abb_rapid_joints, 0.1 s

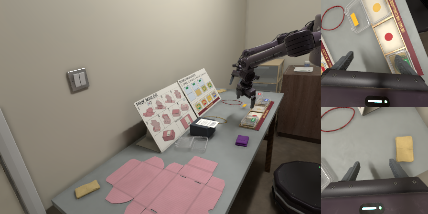R joints 59 60 -74 61 -55 17 36, 579 -405 79, 31 40 -86, 80 -60 1, 78. L joints 90 45 -111 97 -50 10 6, 491 127 117, 2 -38 -93, -69 67 -28, 110. Torso joints 796. Base. Camera 504 1422 605, 38 -85 -36, -92 -37 -11
T_ROB_R: MoveAbsJ [59.2,60.3,-74.2,61.4,-54.7,17.3,36.5], vmax, fine, tool0;
T_ROB_R: g_MoveTo 78.1;
T_ROB_L: MoveAbsJ [89.8,45.1,-111.4,97.1,-50.4,10.1,6.2], vmax, fine, tool0;
T_ROB_L: g_MoveTo 110.0;
Set_torso [796.4];
Set_base [0.0,0.0,0.0];

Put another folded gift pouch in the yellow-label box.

T_ROB_R: MoveAbsJ [62.1,53.8,-77.0,46.5,-56.4,21.4,31.2], vmax, fine, tool0;
T_ROB_L: MoveAbsJ [91.8,43.7,-113.3,93.1,-55.9,14.6,1.1], vmax, fine, tool0;
Set_base [0.0,0.2,0.0];
